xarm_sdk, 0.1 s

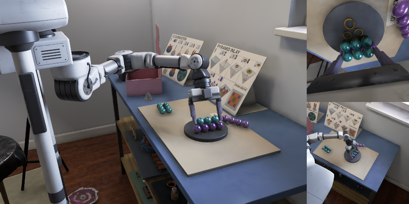R 691 -140 72, -10 -45 -89, 98 -19 -1, 92. Base. Camera 158 -940 541, 34 86 -38, 92 -39 -6
arm.set_servo_cartesian([691.1, -139.8, 72.5, -179.4, 27.1, 79.0])
arm.set_gripper_position(711)
base.move(0.0, 0.0, 0.0)

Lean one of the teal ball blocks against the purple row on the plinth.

arm.set_servo_cartesian([691.3, -140.2, 71.2, -179.4, 27.2, 79.2])
arm.set_gripper_position(810)
base.move(-0.1, 0.1, 0.0)
